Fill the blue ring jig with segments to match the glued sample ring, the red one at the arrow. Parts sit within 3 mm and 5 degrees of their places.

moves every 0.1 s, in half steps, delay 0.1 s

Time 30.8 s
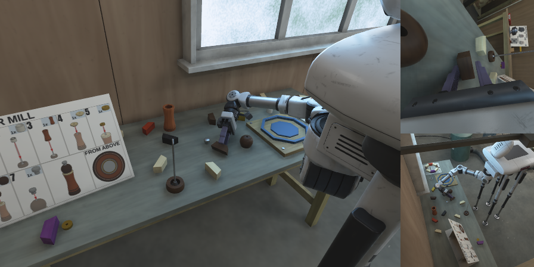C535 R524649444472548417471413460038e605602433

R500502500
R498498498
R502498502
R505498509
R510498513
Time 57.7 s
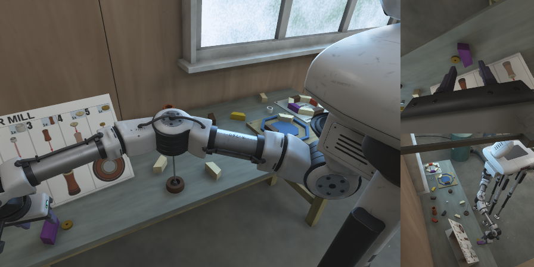C535 R399640346490593535404500474051e484581368

R499518504498498500500
R499534508496496501500
R499546510
R499546510
R499538508
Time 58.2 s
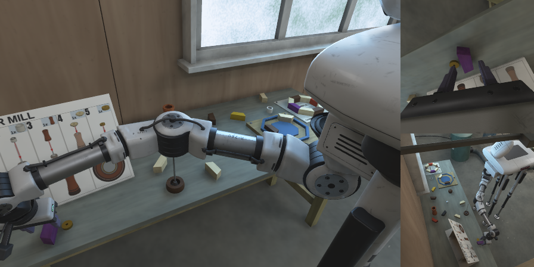C535 R399647347489594533404499472051e484585370

R499528506e498508500
hold
R500504500
hold
R500500500500500500460
R500500500500500500460
R500500500500500500460
hold
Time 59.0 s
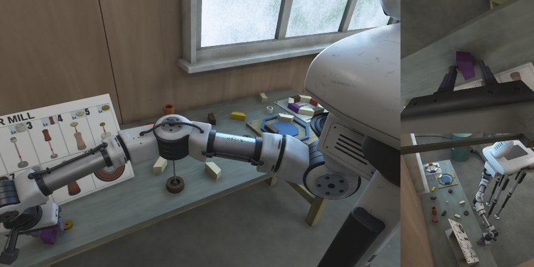C535 R399652348489594533404499472051e484587370

hold
R500500500500500500462
hold
hold
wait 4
R504476501500498500500
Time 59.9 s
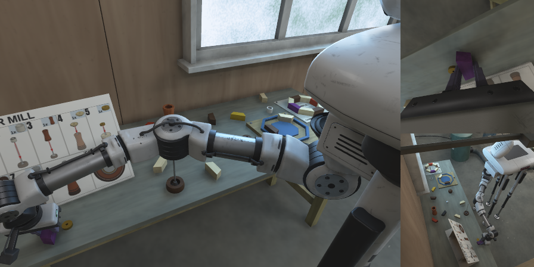C535 R399652348489594533404499472027e484587370

R512454504502496500500
R529440522506492501500
R550442545508486501500e534450581
R564448565508482501500e547444599
R571454572510480501500e557448600
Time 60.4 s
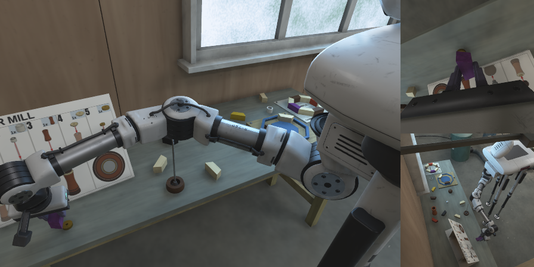C535 R407640354485592536407499464027e488580381

R573460574510480499500e564452593
R573464576510480499500
R574468579510482499500
R577470577508484499500e580464577
R577472577506484499500e586464570
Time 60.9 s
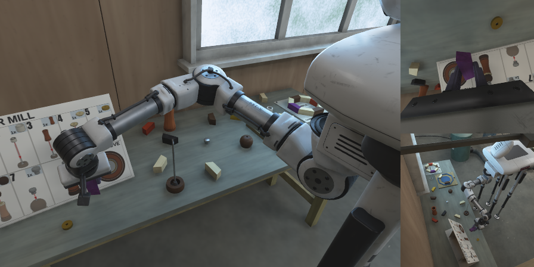C535 R426630374477588541415501448027e505568406

R577474577506484497500e589484570
R579478577506486497500e591506571
R578480579506488497500e596504563
R578480579504488497500e602492552
R579482577503488496500e609488545
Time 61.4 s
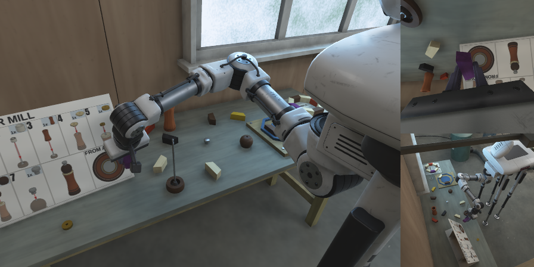C535 R446624395472586542423506437027e529564424

R581486575503490496500e612490537
R581486575503490494500e615494531
R581488575503490494500e614498523
R581490575501490494500e615500515
R583492576501490494500e616504507
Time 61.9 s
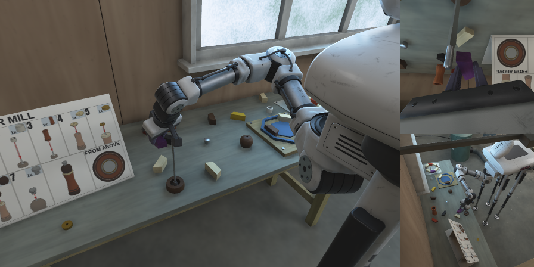C535 R468620415471586541430510430027e559562434

R583494576501490492500e617508501
R583496574501488492500e614516495
R583500574501486492500e613516487
R585502572501486494500e612518479
R586504570501484492500e608520474
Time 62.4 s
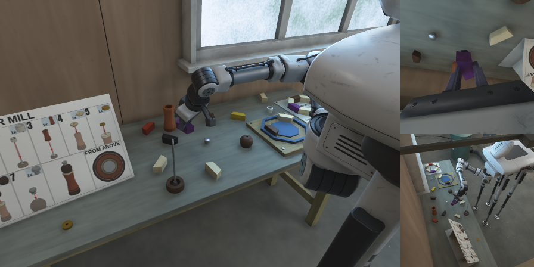C535 R489619434471588538439514422027e590565434

R586506570501482492500e603524469
R586510570501480492500e595530466
R588514566501476492500e592536462
R588516564501472494500e584536457
R589518562501470494500e581540454
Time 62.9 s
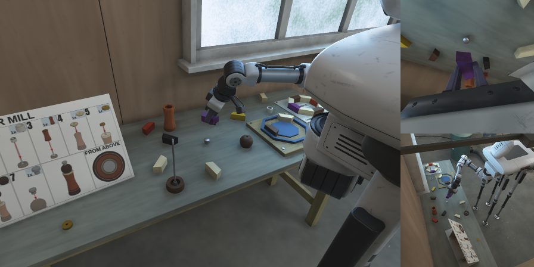C535 R512621452470589533456518412027e617573426

R589518560501470494500e568542457
R589520558499468496500e560542458
R591520557497466496500e552542460
R592518555496466497500e541542465
R592516553496466497500e530536472
